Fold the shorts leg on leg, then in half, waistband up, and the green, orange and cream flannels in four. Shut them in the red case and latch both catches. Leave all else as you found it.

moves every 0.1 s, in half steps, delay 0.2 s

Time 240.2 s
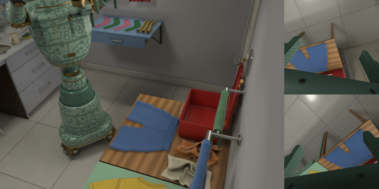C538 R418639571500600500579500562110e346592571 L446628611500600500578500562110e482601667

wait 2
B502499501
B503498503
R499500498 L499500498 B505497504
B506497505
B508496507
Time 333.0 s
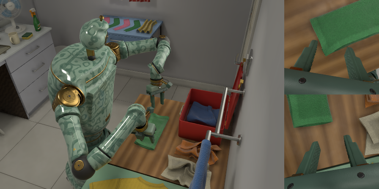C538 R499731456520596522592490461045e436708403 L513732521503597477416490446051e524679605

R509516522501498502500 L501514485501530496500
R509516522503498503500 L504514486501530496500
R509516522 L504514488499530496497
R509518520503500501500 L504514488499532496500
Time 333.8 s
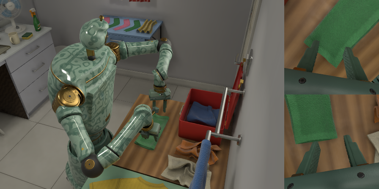C538 R503739466516595525592494462045e443713409 L515739515497597477401495491045e526681599

R509532520503500501497e506524519 L513530487499524498497
R509540520501498502500e505518515 L516538486499524498500
R507544521501498502500e503512509 L519542487501526496500
R505542515503500503500 L515538489501528496500
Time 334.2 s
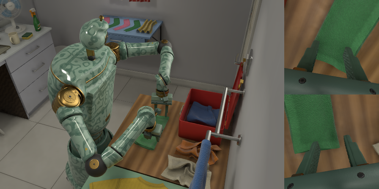C538 R505745470514595527593497463044e445717413 L517744512494598479401497514045e526683596

R505534509 L512532492499526496500
R502526506 L505524496499516498500
R499518503 L502518499
R498510501 L500512500
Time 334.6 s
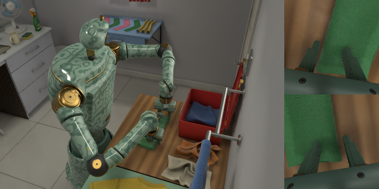C538 R507754474511595528593500463042e446720415 L521753509493598480406500534042e527686592

R500506500 L500508500
R500504500
hold
hold
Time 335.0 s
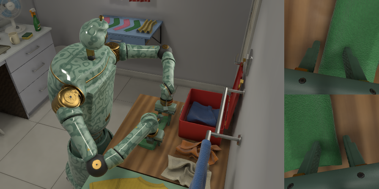C538 R507757474511595528593500463042e445722416 L522756509492598481407500536043e527688591

R498504501500500500495 L499504503499500498494
R494504502500500500489 L495504504499500498488
R494502502 L494504502
R494504502500500500495 L494504502500500500495
R492504503 L492502503
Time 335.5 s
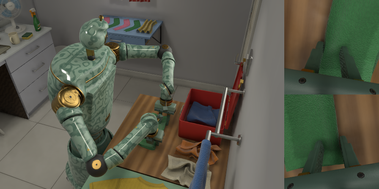C538 R506757474511595529593500463030e445722415 L521756510492598481407500536030e527688591

R494504502500500500494 L495502504500500500495
R492504503 L495502504
R494504502500500500494 L495504504500500500494
R492504503 L493502504
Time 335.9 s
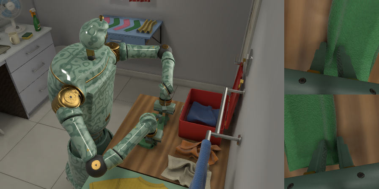C538 R505757475511595529593500464019e444722415 L520756510492598481407500536020e527688592

R492504503498500501495 L492502503500498500495
R492504503 L492502503
R494504502500500500500 L495502504
L495502504502500499500
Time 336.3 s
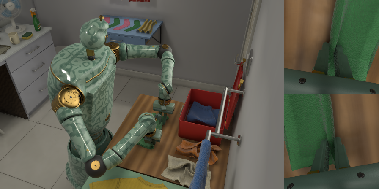C538 R504757475511595529593500464011e444722415 L519756510492598480407500536012e526688592

hold
hold
R498504501500500500496 L498502501500500500496
R498504501500500500504
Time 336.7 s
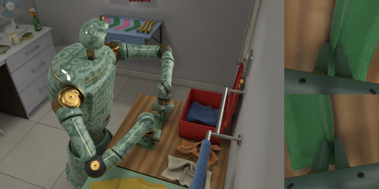C538 R504757475512595529593500464011e443722415 L518756511493598481407500536012e526688592

R498504501500500500504
hold
R498504501498500501490 L498502501500500500490
hold
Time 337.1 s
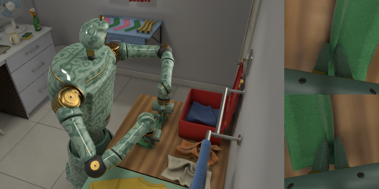C538 R504757475512595529593500464010e443722415 L518756511493598481407500536011e526688592

hold
hold
R496498501 L497496503
R492490503 L493488504
R489478504 L489476504
